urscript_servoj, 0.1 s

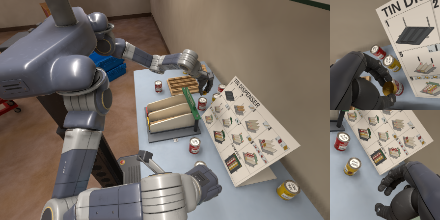R joints 104 59 -59 104 88 -96 -39, 334 -440 242, 0 0 -100, 86 50 0, 21, tips 15 29 124, 24 65 126, 7 65 126, -10 40 66, -22 39 60. L joints 3 58 -58 86 11 -112 78, 534 26 202, 1 0 -100, -88 -48 -1, 20, tips 15 -28 125, 24 -63 125, 7 -62 126, -10 -43 56, -22 -42 51. Torso joints 671. Base. Camera 247 -597 720, 9 71 -69, 98 -17 -5
servoj([1.8093, 1.0221, -1.0218, 1.8078, 1.5336, -1.6833, -0.6736]) # right
rq_move(200) # right
set_thumb([0.015, 0.029, 0.124]) # right
set_index([0.024, 0.065, 0.126]) # right
set_middle([0.007, 0.065, 0.126]) # right
set_ring([-0.010, 0.040, 0.066]) # right
set_little([-0.022, 0.039, 0.060]) # right
servoj([0.0439, 1.0115, -1.0076, 1.5087, 0.1984, -1.9464, 1.3597]) # left
rq_move(202) # left
set_thumb([0.015, -0.028, 0.125]) # left
set_index([0.024, -0.063, 0.125]) # left
set_middle([0.007, -0.062, 0.126]) # left
set_ring([-0.010, -0.043, 0.056]) # left
set_little([-0.022, -0.042, 0.051]) # left
set_torso([0.671])
set_base([0.000, 0.000, 0.0000])

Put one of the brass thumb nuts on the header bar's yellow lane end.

servoj([1.8091, 1.0219, -1.0218, 1.8092, 1.5335, -1.6832, -0.6723]) # right
set_ring([-0.010, 0.040, 0.065]) # right
set_little([-0.021, 0.039, 0.059]) # right
servoj([-0.0262, 1.1331, -1.1227, 1.4845, 0.3591, -2.0133, 1.5555]) # left
rq_move(241) # left
set_thumb([0.016, -0.044, 0.121]) # left
set_index([0.023, -0.057, 0.123]) # left
set_middle([0.006, -0.054, 0.123]) # left
set_ring([-0.011, -0.042, 0.056]) # left
set_base([0.000, 0.000, -0.0003])
